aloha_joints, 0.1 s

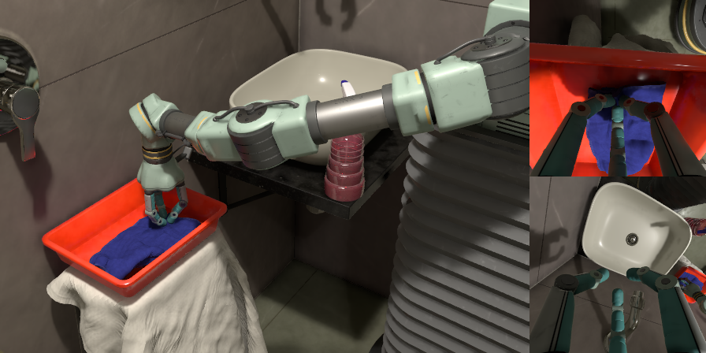R joints 123 19 -108 49 -111 133 70, 591 -198 1166, 0 0 -100, 0 100 0, 30, tips 0 -23 147, 20 12 147, -20 12 147. L joints 67 31 -70 41 101 -96 73, 623 371 715, 0 0 -100, -81 -59 0, 5, tips 0 9 148, 10 -6 148, -9 -6 148. Torso joints 306. Camera -185 1056 1482, 52 -66 -54, -79 -61 -1
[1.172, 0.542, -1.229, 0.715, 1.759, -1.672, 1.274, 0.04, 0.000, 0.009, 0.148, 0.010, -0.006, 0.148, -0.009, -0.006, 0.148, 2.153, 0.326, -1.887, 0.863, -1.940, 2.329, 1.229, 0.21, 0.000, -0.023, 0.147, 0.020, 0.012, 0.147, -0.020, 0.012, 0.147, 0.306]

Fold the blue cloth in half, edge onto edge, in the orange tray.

[1.171, 0.546, -1.229, 0.722, 1.760, -1.674, 1.279, 0.00, 0.000, 0.002, 0.147, 0.003, -0.002, 0.147, -0.002, -0.002, 0.147, 2.152, 0.326, -1.887, 0.863, -1.940, 2.329, 1.229, 0.21, 0.000, -0.023, 0.147, 0.020, 0.012, 0.147, -0.020, 0.012, 0.147, 0.306]
